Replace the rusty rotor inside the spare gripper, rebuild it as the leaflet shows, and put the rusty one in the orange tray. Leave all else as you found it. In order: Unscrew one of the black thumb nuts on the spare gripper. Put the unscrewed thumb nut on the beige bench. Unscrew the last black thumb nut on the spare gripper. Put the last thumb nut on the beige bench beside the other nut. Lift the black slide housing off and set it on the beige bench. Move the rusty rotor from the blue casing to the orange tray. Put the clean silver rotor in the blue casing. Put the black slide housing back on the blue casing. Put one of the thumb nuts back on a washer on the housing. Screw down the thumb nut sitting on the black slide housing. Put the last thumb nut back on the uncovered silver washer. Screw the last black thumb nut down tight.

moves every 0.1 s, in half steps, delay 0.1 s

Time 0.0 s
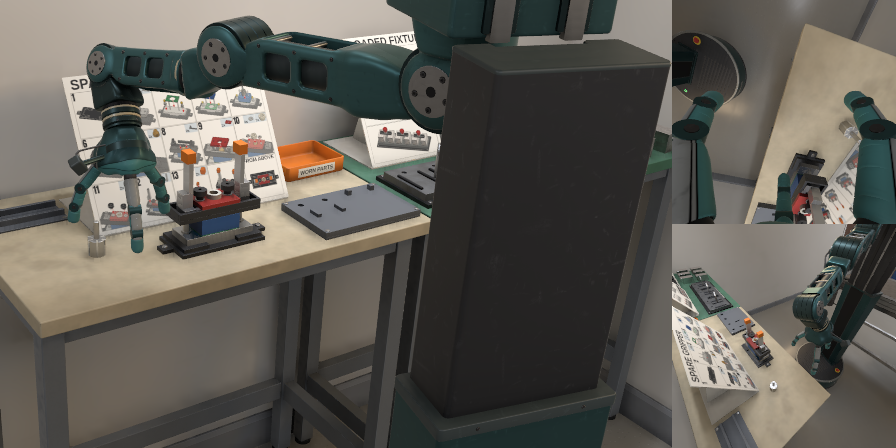C525 R431671602500600500463500593148t500416653i573542653m427542653e474593580

hold
R500496500
R500484500e500484500
R500468500e500470500
R500456500e500454500
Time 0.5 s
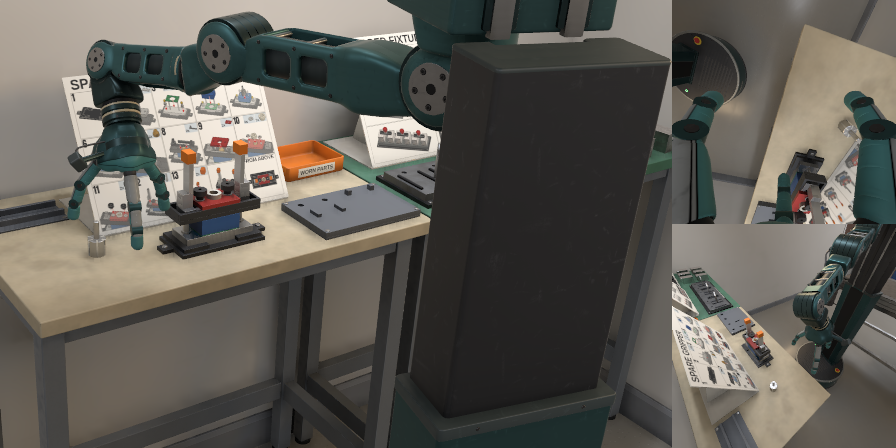C525 R431669602500600500463500593148t500416653i573542653m427542653e474592580

R501450498e500450500
R501450498e500452500
R500454500e500454500
R502456501e500458500
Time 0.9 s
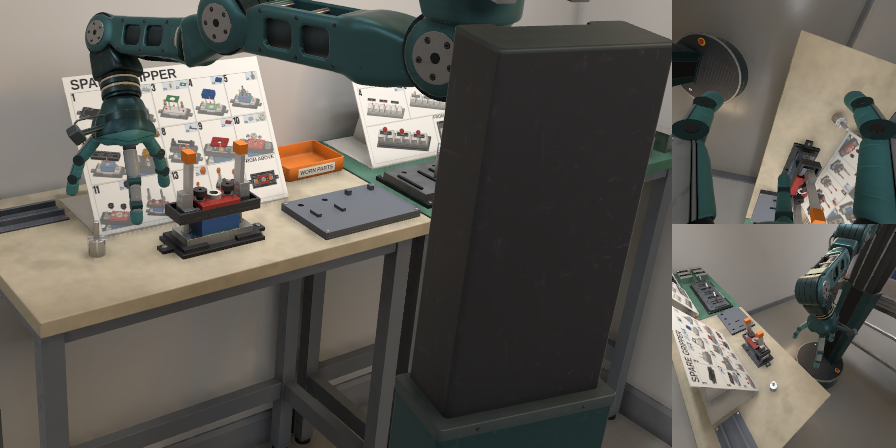C525 R431658602500600500463500593148t500416653i573542653m427542653e474582580

R502456501e500456500
R501458498e500456500
R501454498e500456500
R501454498e500456500
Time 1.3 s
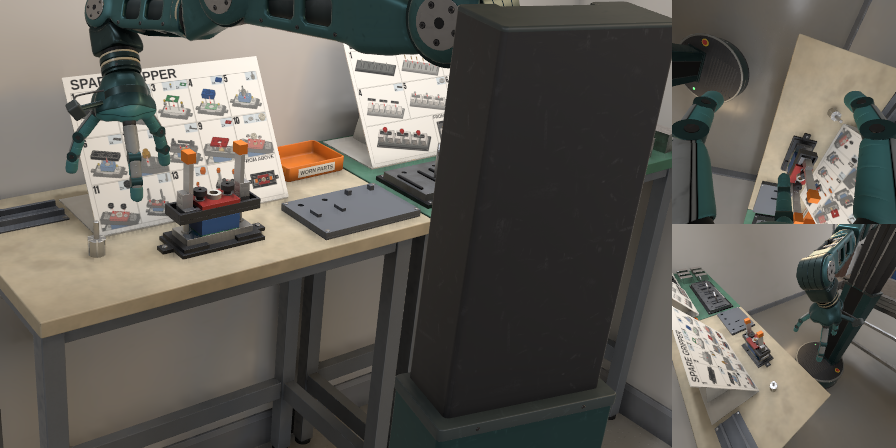C525 R431649602500600500463500593148t500416653i573542653m427542653e474572580

R500462500e500460500
R500476500e501476498
hold
hold
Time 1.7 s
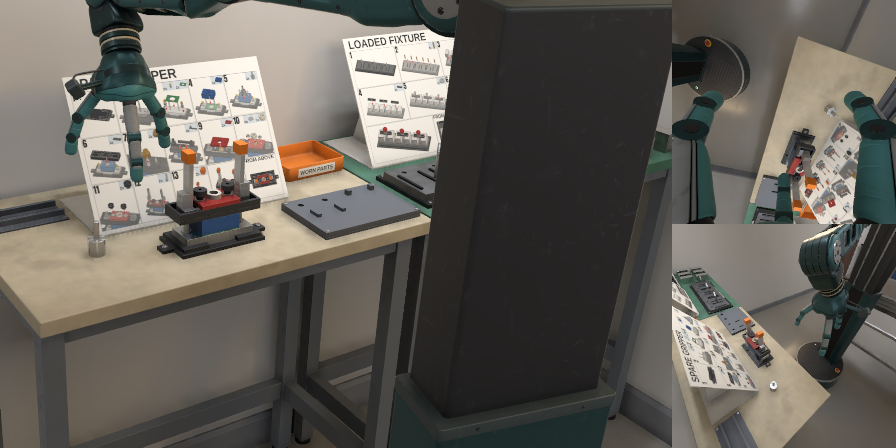C525 R431642602500600500463500593148t500416653i573542653m427542653e474564580

hold
hold
hold
R495502496500496503500t500503500i497498500m503498500
R486508492501490506500t500509500i493496500m507496500
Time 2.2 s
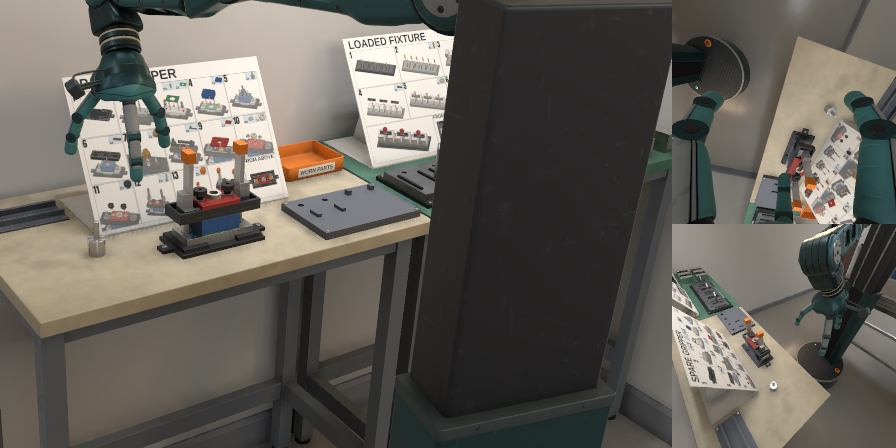C525 R431642602500600500463500593148t500416653i573542653m427542653e474564580

R472518484504482511500t500512500i490494500m510494500
R460528477506476515500t500510500i491495500m509495500
R451532468507468518500t500507500i491495500m509495500
R449536461507464518500t500505500i491495500m509495500e489554464
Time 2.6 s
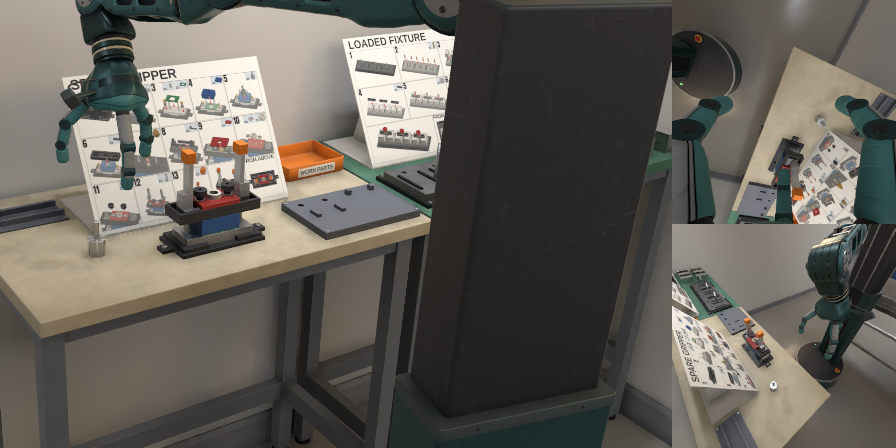C525 R425645599493600502452495588128t500428653i563536653m437536653e472567577

R453530462507466518500t500505500i491495500m509495500e495578464
R464524465506470515500t500506500i491495500m509495500
R470522467505474514500t500507500i491495500m509495500
R469524462505472514500t500508500i490494500m510494500
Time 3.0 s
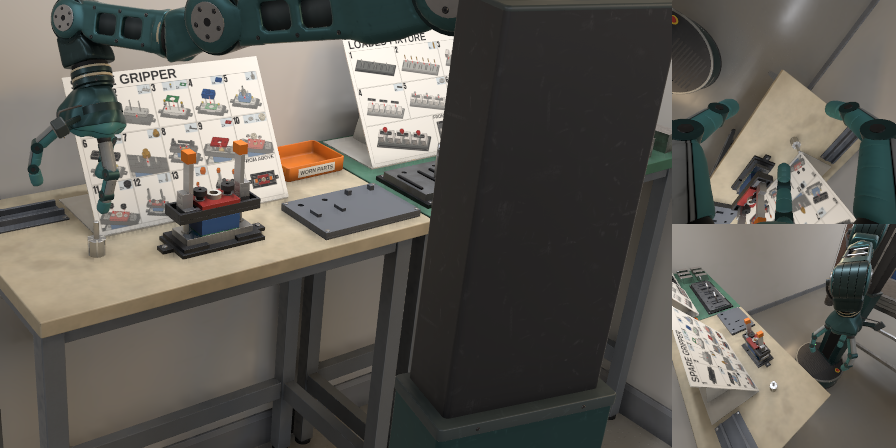C525 R414652590479598503432483571105t500436653i551530653m449530653e471582568

R463526452505464516500t500508500i490494500m510494500
R461532438506456519500t500508500i490494500m510494500
R461532428507452520500t500508500i490494500m510494500
R468530423507450520500t500508500i490494500m510494500
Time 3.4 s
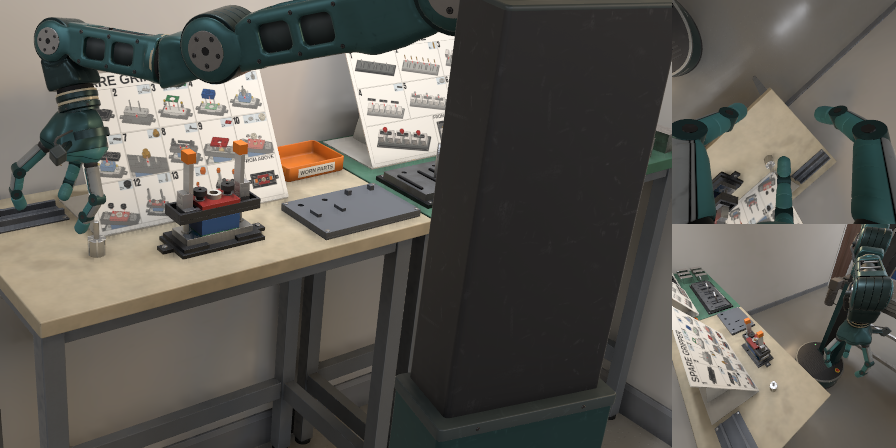C525 R407658580468595500419473552084t500444653i541524653m459524653e470588562

R475526424508450519500t500510500i495497500m505497500
R483526422507452518500t500512500i496498500m504498500
R490524420508452516500t500512500
R496522419508450516500t500509498i487492496m513492496
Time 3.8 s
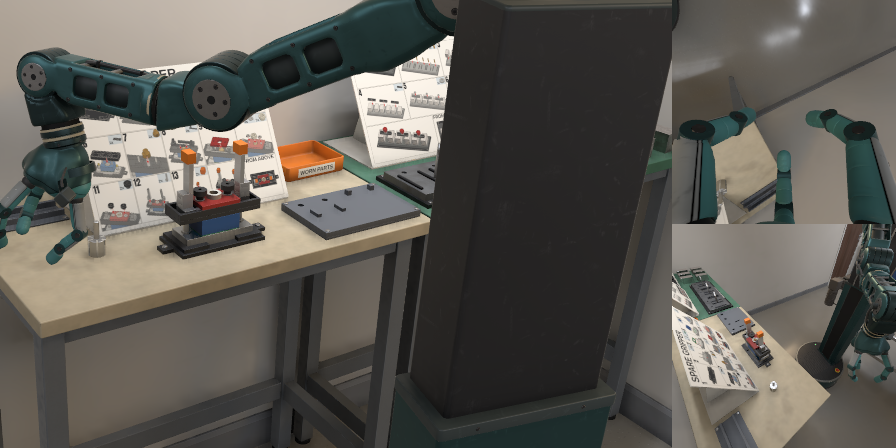C525 R401664563457590491411459518063t500456653i533519653m467519653e473600551

R501520418508450516500t500502500i499500500m501500500
R507520420508452513500t500501500
R516518419508450513500
R521516418508448513500
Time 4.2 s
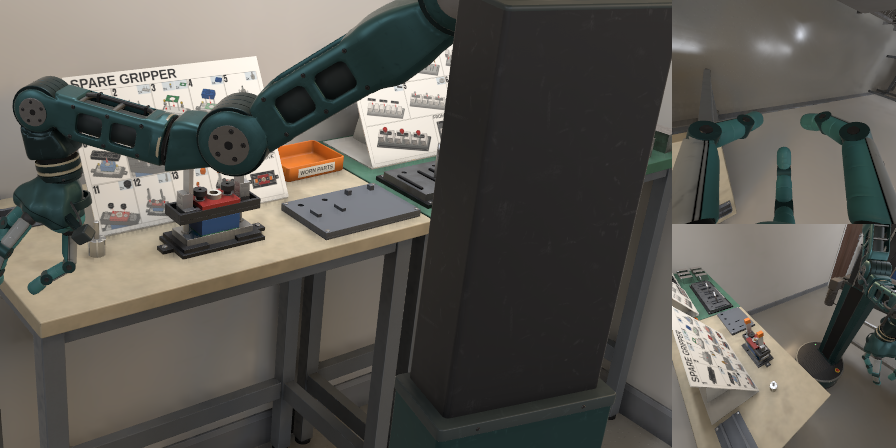C525 R401668545453586479416449483052t500463652i529516652m471516652e478611541

R527516420509448512500
R532514424510450510500
R539514429510452510500
R542512434510452510500
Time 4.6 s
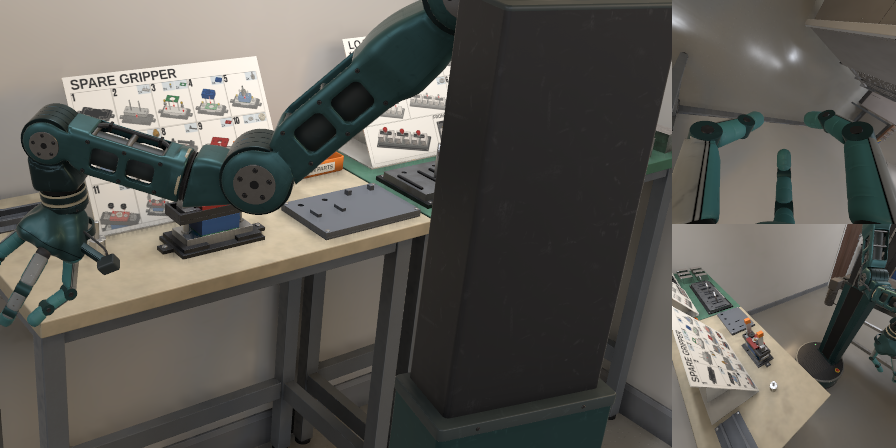C525 R407671528456583467434445450055t500464653i531518653m469518653e486619533

R547510435511450508500
R553510437511448508500
R556508442512448507500
R560508447512450507500
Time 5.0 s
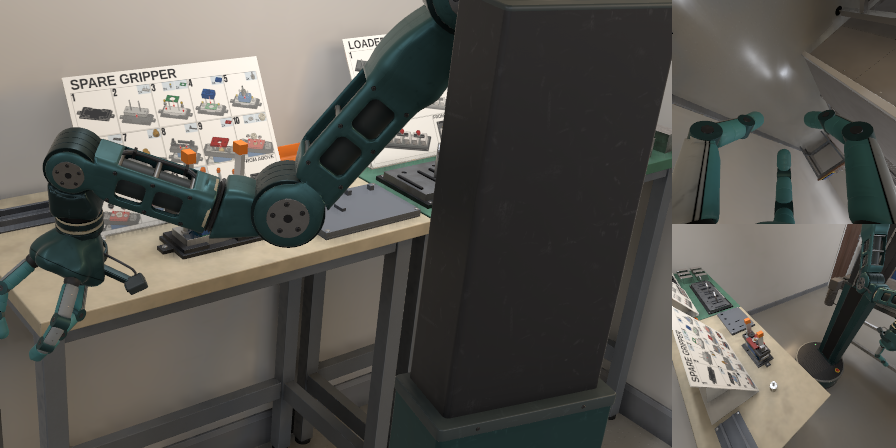C525 R417674514464584459461447425055t500464653i531518653m469518653e496627527

R563506453514450508500
R564504458515450506500
R565502464516450505500
R568502469516450505500
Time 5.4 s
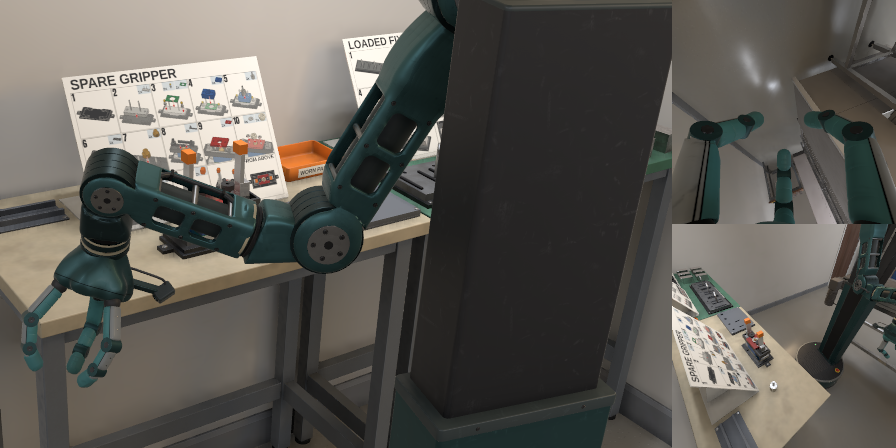C525 R431675503476587457495455411055t500464653i531518653m469518653e507633523

R572500474516450505500
R570498480519450504500
R568496486519450504500
R566494492520452503500
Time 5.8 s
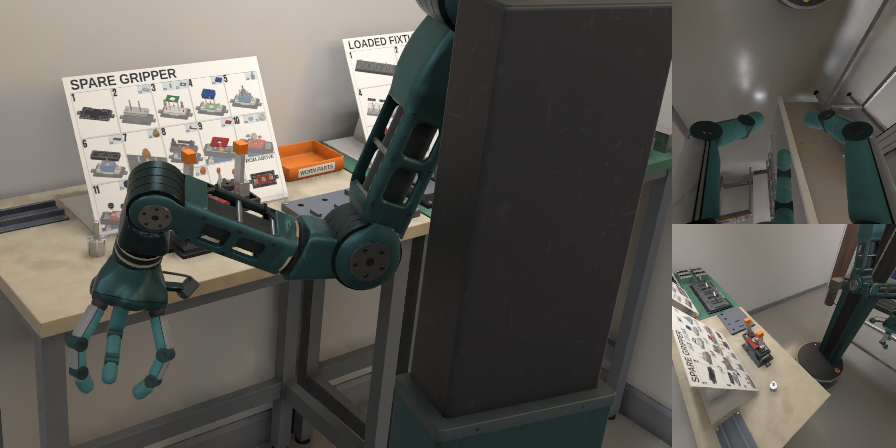C525 R448675497489593464535469411055t500464653i531518653m469518653e521637521

R564492498520454503500
R560490503520454503500
R560488507523454502500
R557486511525454504500
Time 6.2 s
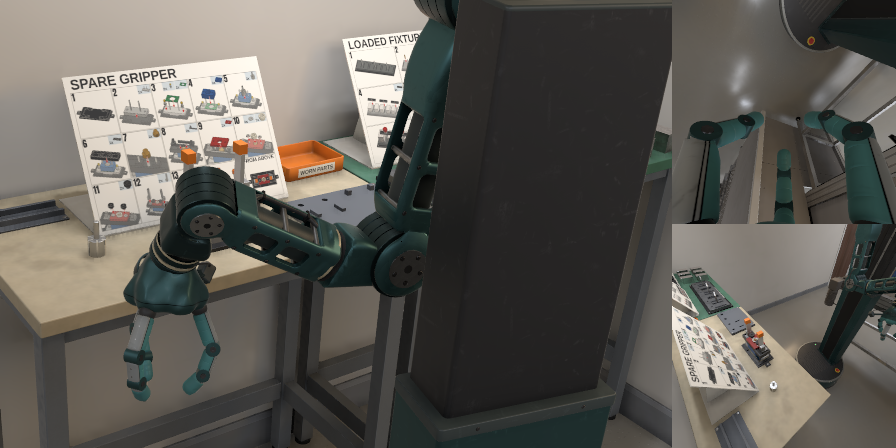C525 R460673497497597475561482423055t500464653i531518653m469518653e529639523

R550486513523458502500
R539488515522464501500
R527490510517472500500
R518492509513478500500
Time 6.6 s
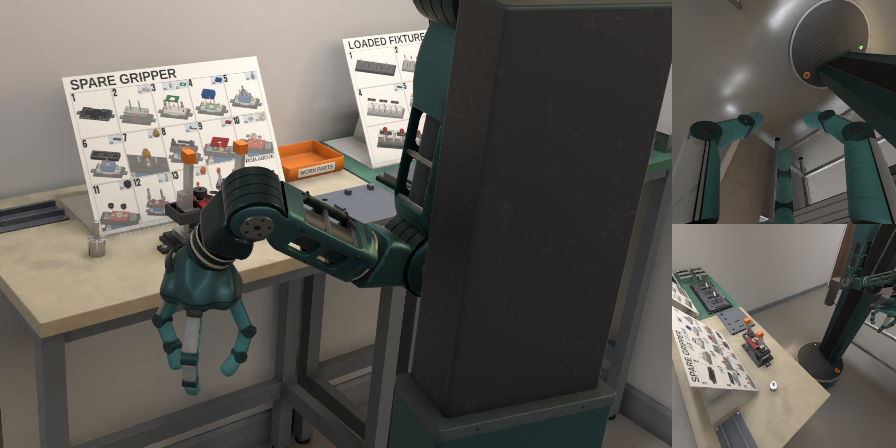C525 R471671501500600492583496444055t500464653i531518653m469518653e537640526

R511494506510486500500
R505498504506492499500
hold
R502500501
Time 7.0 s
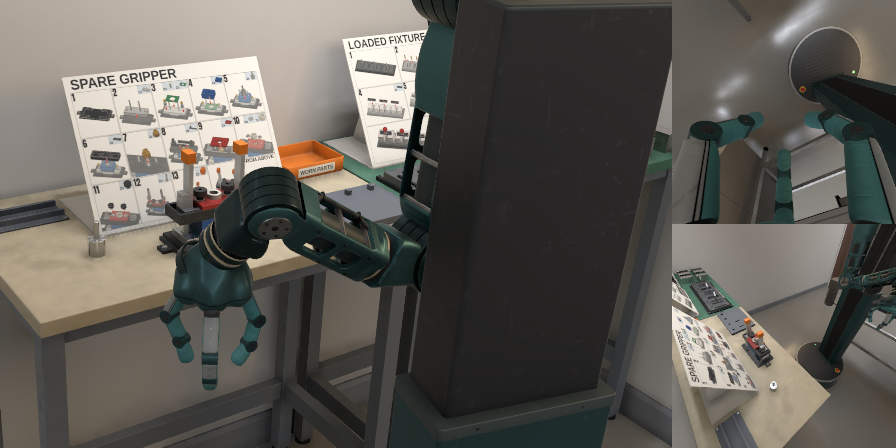C525 R474669502500600500589500454055t500464653i531518653m469518653e539640527

hold
hold
B500500498
B500500489
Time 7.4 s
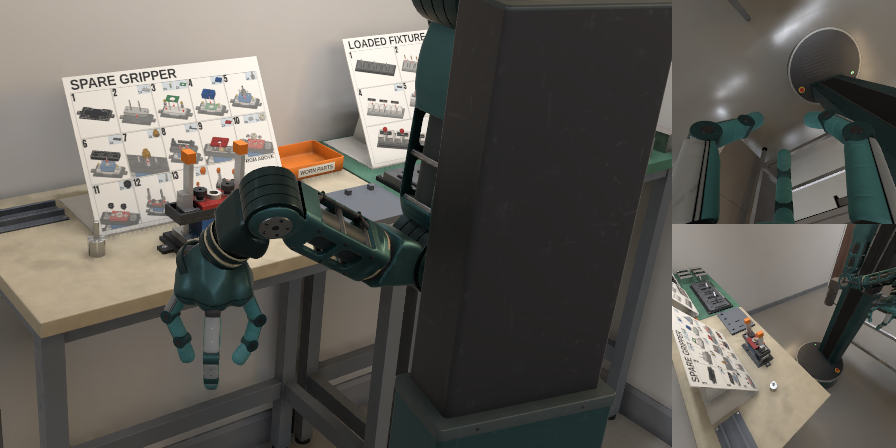C525 R474669502500600500589499454055t500464653i531518653m469518653e540640527

B500500474
B500500459
B500500447
B500500437
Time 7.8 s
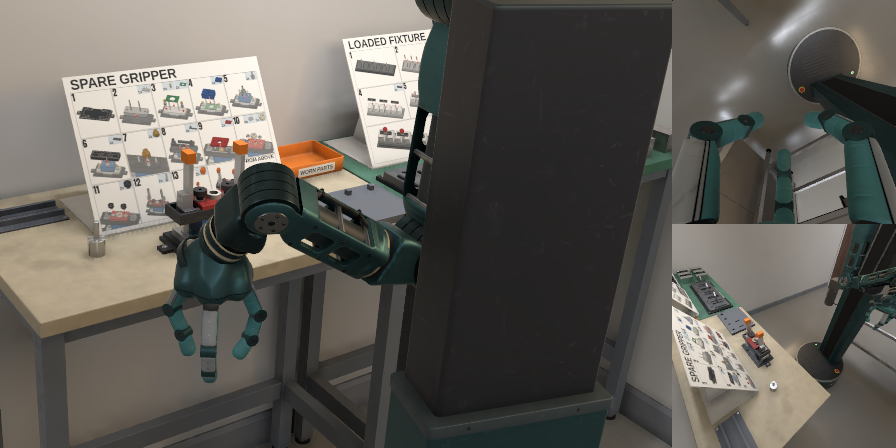C525 R474669507501600500585499448055t500464653i531518653m469518653e541640527

B500500430
R499500502 B500500427
B500500427
B500500431
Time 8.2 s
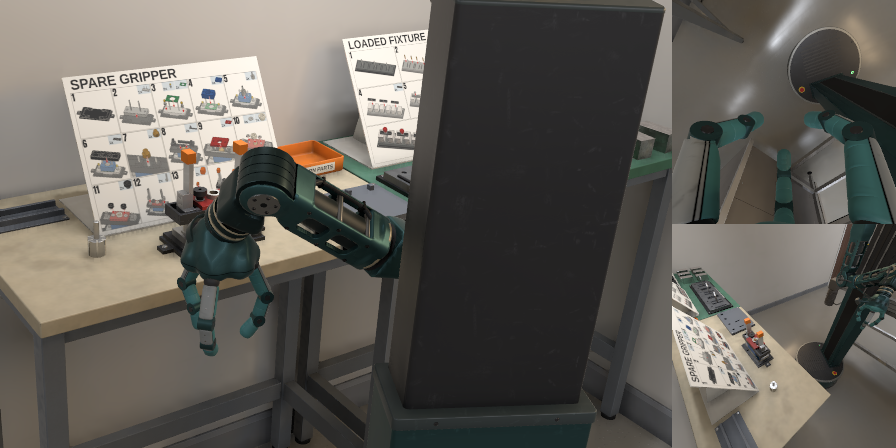C525 R475669523500600500573499432055t500464653i531518653m469518653e544640529

B500500437
B500500447
B500500459
R500500498 B500500474
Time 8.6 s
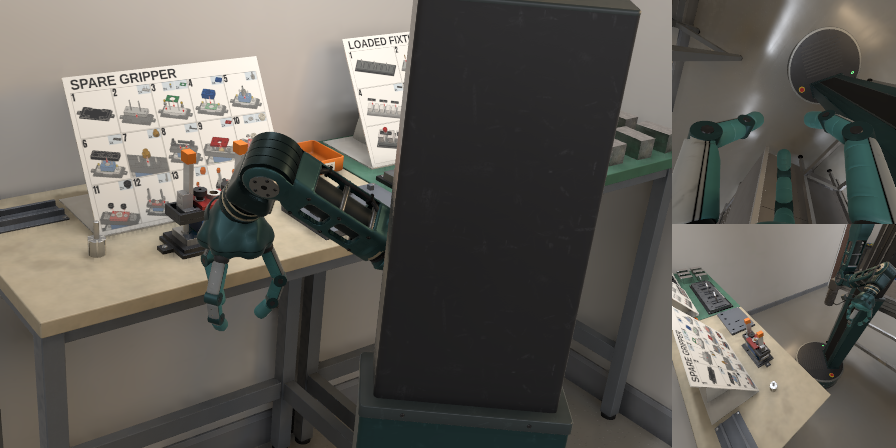C525 R479669538500600499558499418055t500464653i531518653m469518653e549640529

B500500488
B504500499
B512500505
R500500502 B522500508
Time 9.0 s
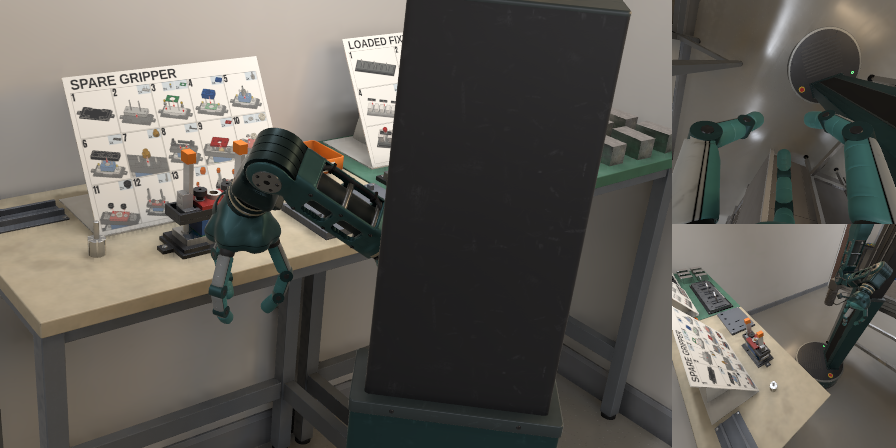C525 R480669540500600500555500417055t500464653i531518653m469518653e549640530

B532500510
R501500508 B540500513
B548501515
B555501517
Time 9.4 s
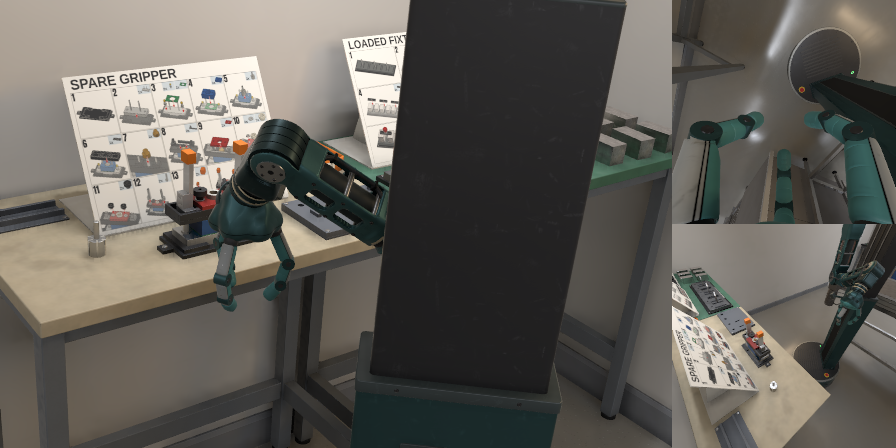C525 R481669550500600500557500418055t500464653i531518653m469518653e550640542

B560501518
B564501519
B568501520
B570501521
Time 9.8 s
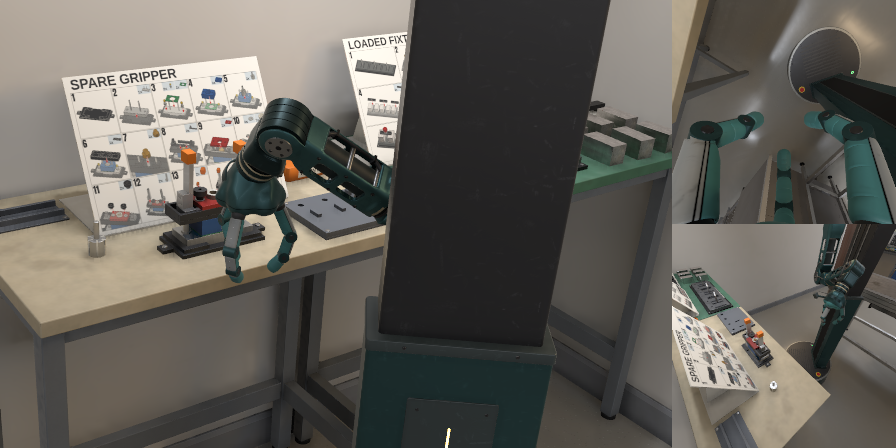C525 R481669575500600500562500422055t500464653i531518653m469518653e551640575

B570502522
B569502521
B567501519
B564501517
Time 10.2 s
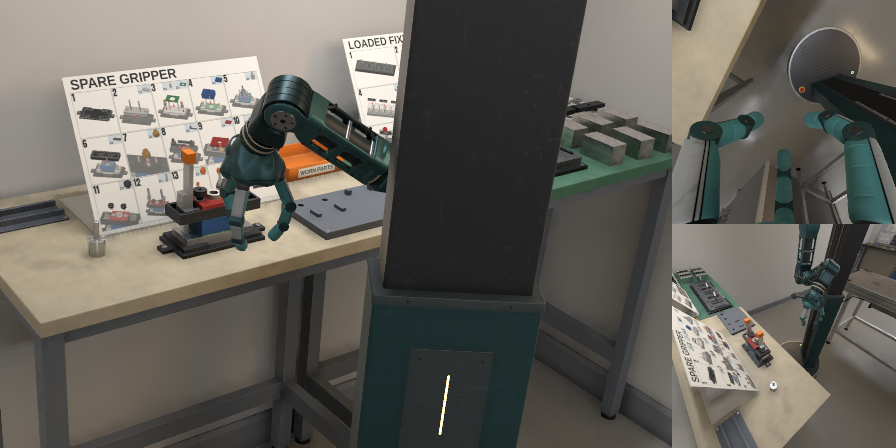C525 R480669598500600499567499426055t500464653i531518653m469518653e550640597

B558501518
B552501516
B546501513
B538501511
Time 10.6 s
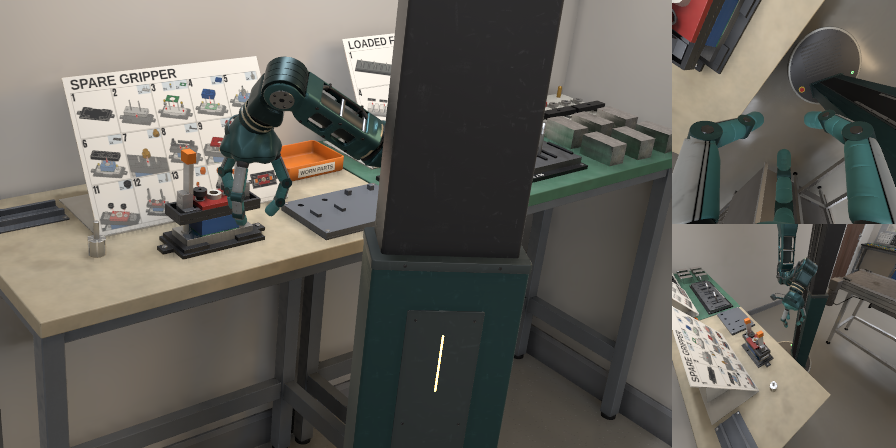C525 R478669620500600499571499429055t500464653i531518653m469518653e548640622

B529501508
R500500496502500501500 B519500504
B510500501
hold
